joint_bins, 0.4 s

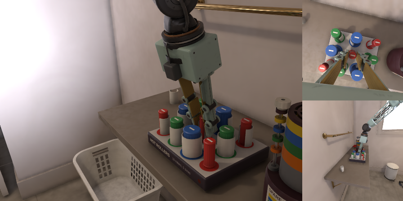R joints 17 59 71 10 37 -29, 1049 -273 88, 26 2 -96, 9 -100 0, 32. Torso joints 153. Camera 635 -748 439, 44 80 -41, 86 -51 -7

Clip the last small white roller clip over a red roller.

128 127 128 128 129 128 69 128
